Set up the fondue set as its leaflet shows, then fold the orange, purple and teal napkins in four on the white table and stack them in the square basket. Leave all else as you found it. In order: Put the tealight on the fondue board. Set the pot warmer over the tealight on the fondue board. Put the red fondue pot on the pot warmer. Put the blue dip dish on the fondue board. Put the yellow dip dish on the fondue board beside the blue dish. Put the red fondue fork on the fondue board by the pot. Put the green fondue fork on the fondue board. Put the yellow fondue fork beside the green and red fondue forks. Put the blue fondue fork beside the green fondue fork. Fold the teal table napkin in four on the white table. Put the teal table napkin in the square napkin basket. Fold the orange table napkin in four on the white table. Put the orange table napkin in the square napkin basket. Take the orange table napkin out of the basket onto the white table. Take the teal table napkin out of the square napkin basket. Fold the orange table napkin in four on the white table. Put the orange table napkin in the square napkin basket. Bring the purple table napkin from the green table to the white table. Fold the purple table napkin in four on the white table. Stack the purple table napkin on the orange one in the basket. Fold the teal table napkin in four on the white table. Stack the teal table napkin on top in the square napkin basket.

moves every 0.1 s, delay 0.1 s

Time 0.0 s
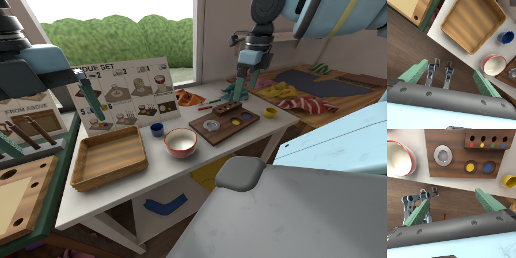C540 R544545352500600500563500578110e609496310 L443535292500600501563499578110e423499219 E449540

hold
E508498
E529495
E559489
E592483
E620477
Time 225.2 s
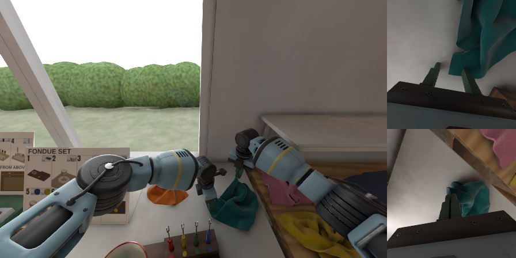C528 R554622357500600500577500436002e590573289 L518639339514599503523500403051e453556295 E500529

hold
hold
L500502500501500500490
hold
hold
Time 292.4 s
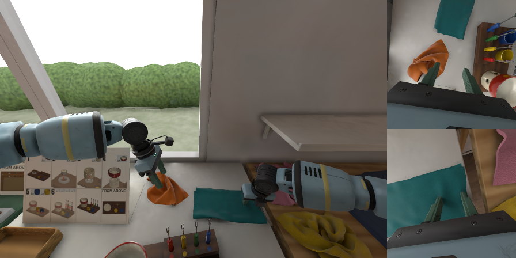C528 R564640335501598520600500493043e618556277 L472595332529596500499500400055e397531284 E500529

hold
hold
R500504500500500500495
hold
hold
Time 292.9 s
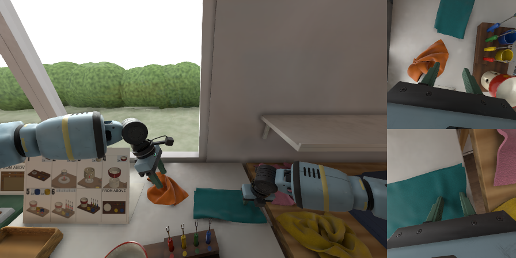C528 R564640335502598520600500493039e617557278 L472595332529596500499500400055e397531284 E500529

hold
R501504499499500501494
hold
R500504499500500500493
hold
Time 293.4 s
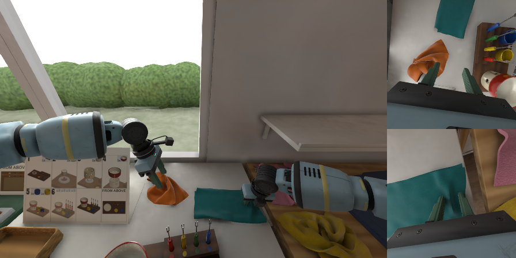C528 R564640335501598520600501493033e618557277 L472595332529596500499500400055e397531284 E500529

hold
hold
R500504499499500501493
hold
R500504499500500500493
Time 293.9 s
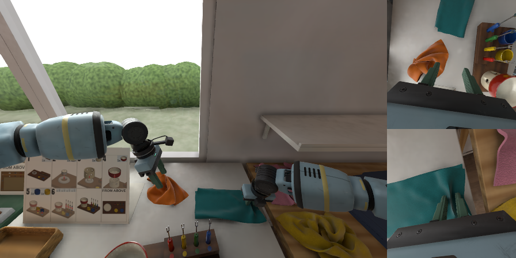C528 R564640335501598520600500493020e618557277 L472595332529596500499500400055e397531284 E500529

R500504499500500500500
R499504499500500500493
R499504499499500501493
hold
hold
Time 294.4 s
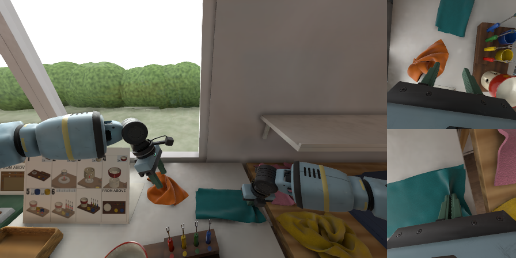C528 R564640335501598520600500493003e618557277 L472595332529596500499500400055e397531284 E500529

R501504499500500500500
hold
hold
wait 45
R500500499499500500500
R499495500498500500500
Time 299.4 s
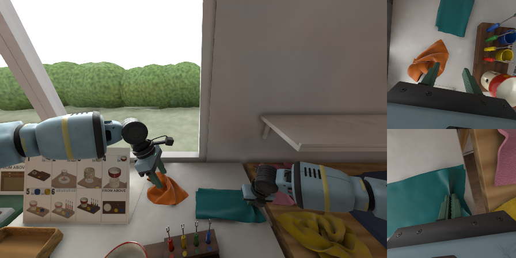C528 R564640335501598520600501493003e618557277 L472595332529596500499500400055e397531284 E500529

R496489501498500500495
R494484501497500501500
R493484500497500501500
R493485500
R492486500499500500500
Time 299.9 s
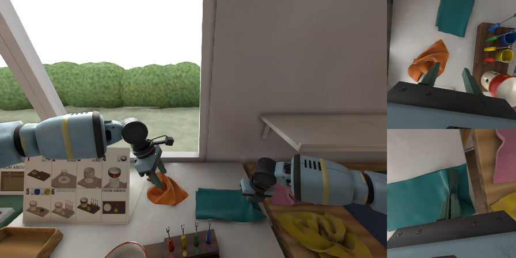C528 R561634335500599516600501493002e617555278 L472595332529596500499500400055e397531284 E500529

R491486501
R489487501e494491506
R488488501
R491491501
R495494501
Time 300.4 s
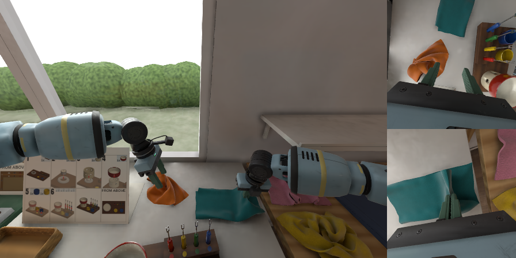C528 R556626335500599515600501493002e614550280 L472595332529596500499500400055e397531284 E500529

R497498500
hold
hold
hold
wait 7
R502504499
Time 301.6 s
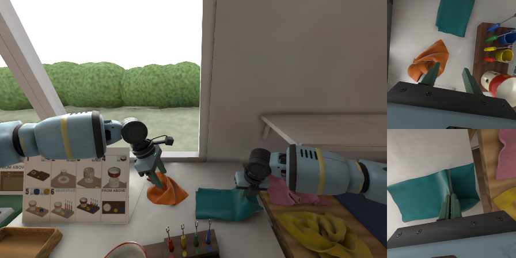C528 R555625335500599515600501493002e614550281 L472595332529596500499500400055e397531284 E500529

R504507499
R506511499
R507513500
R506515499
R505515499
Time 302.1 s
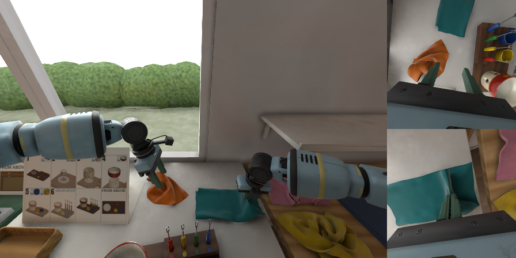C528 R558630335500599515600501493002e615552280 L472595332529596500499500400055e397531284 E500529

R504515500
R504515500
R502512500
R501507500
R500503500
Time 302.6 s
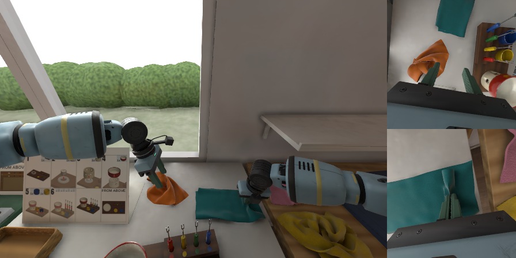C528 R559638335500599515600501493002e615556280 L472595332529596500499500400055e397531284 E500529

hold
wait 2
R502499500500500500521
R505497500500500500537
R508493500
R508489500500500500532
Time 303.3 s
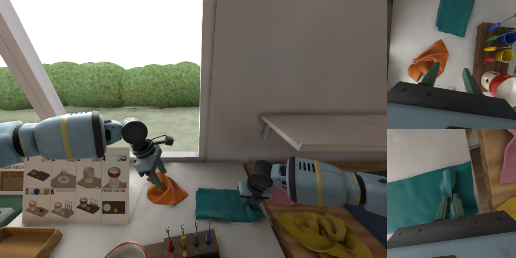C528 R560637335500599515600501493018e615556279 L472595332529596500499500400055e397531284 E500529

R507487500e506490496
R506487500
R504492500
hold
hold
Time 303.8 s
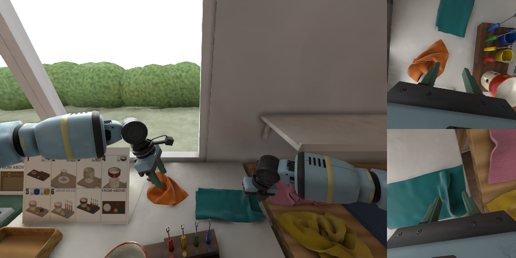C528 R564632335500599515600501493050e618552277 L472595332529596500499500400055e397531284 E500529

hold
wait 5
R501503501
R501507503500500500503
R502511503
R502513503
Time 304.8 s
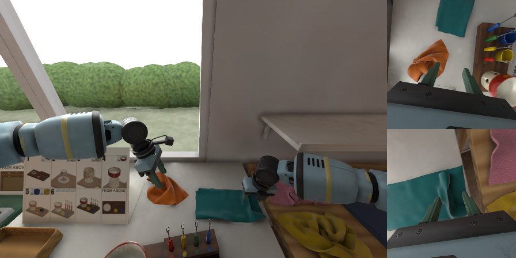C528 R564634336500599515600501493053e618553277 L472595332529596500499500400055e397531284 E500529

R501514501
R500513500
R500510500
R500507500
R500504500
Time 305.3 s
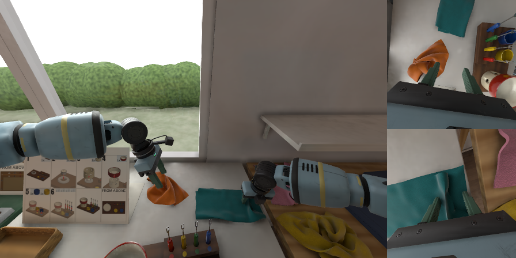C528 R564640336500599515600501493053e616557278 L472595332529596500499500400055e397531284 E500529

R500503500500500500497
hold
hold
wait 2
R501503500500500500497
hold
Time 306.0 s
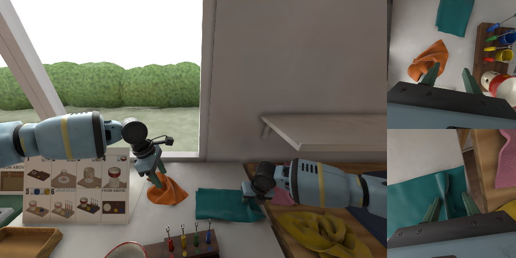C528 R564640336500599515600501493050e616557278 L472595332529596500499500400055e397531284 E500529

hold
hold
R501503500499500499494
hold
R500503500500500500500
hold
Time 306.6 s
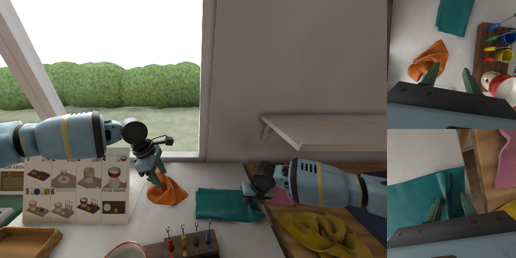C528 R564640336500599515600501493041e616557279 L472595332529596500499500400055e397531284 E500529

R501503499500500500495
hold
hold
hold
R501503500500500499495
hold
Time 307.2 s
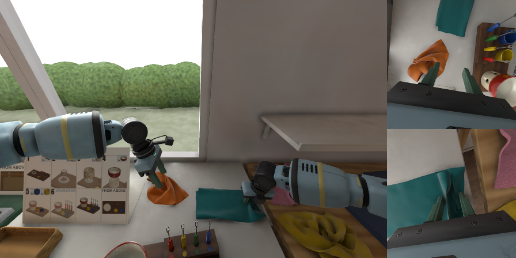C528 R564640336500599515600501493036e616557278 L472595332529596500499500400055e397531284 E500529

hold
hold
R501503499499501500495
hold
hold
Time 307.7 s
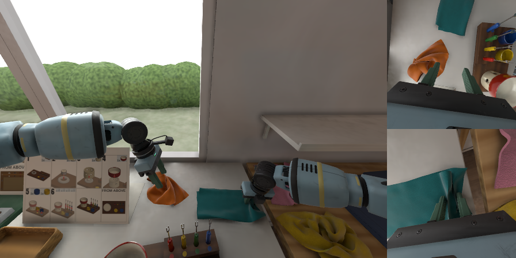C528 R564640336500599515600501493027e616557278 L472595332529596500499500400055e397531284 E500529

hold
R501503500500500499495
hold
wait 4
R501503499500500500495
hold
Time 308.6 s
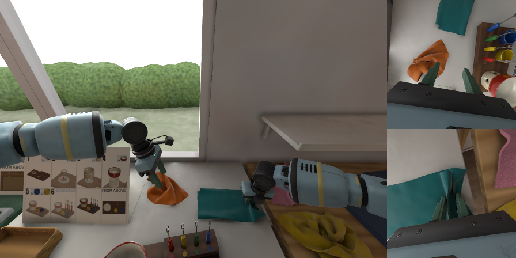C528 R564640336500599515600501493022e616557279 L472595332529596500499500400055e397531284 E500529

hold
hold
R501503500500500499495
hold
hold
